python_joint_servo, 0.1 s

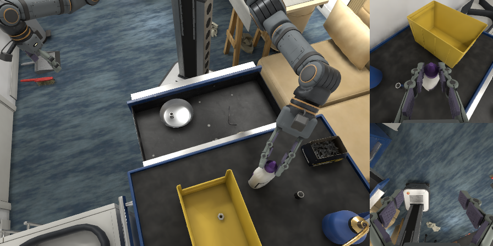R joints 57 0 59 0 -116 0, 642 -215 1030, 0 0 -100, 0 -100 0, 106. L joints 49 53 47 64 -65 141, 660 639 1109, 78 -3 -63, -4 -100 0, 28. Torso joints 763. Camera 911 560 1693, -39 -26 -88, -48 88 -5
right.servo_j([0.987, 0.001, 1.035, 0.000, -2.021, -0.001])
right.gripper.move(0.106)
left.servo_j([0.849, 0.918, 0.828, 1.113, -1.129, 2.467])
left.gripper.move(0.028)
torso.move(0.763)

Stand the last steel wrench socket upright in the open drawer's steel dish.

right.servo_j([0.987, 0.001, 1.037, 0.001, -2.021, -0.001])
left.servo_j([0.847, 0.918, 0.833, 1.112, -1.131, 2.471])
left.gripper.move(0.048)
